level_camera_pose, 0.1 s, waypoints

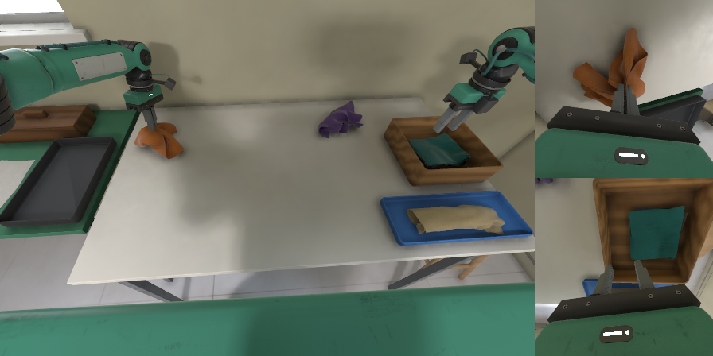R 500 412 490, -6 100 1, 97 6 22, 40. L -380 487 583, -7 97 -23, -25 -24 -94, 3. Head -3 53. Camera 573, 0 80 60, 100 0 0
R625603372494600501597506522040 L405622396493597477475476406003 E500500

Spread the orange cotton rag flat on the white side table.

R621602372491600501595508529040 L406618395493596473474472408000
